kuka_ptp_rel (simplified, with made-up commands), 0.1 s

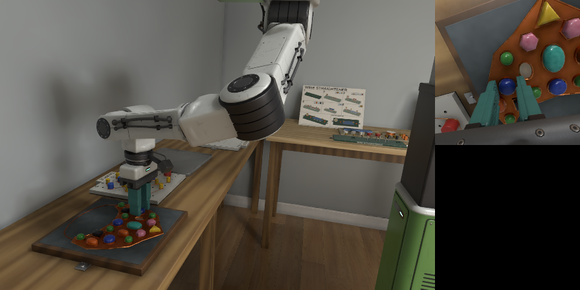R joints -91 66 110 105 -62 -79 -13, 646 193 38, 0 0 -100, 13 99 0, 28. Torso joints 542. Base. Camera 279 904 431, 22 -94 -27, -97 -25 5

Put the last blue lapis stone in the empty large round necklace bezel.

PTP_REL {A1 -0.01, A2 0.09, A3 -0.10, A4 0.11, A5 -0.10, A6 -0.10, A7 -0.03}
GRIP(37.3)
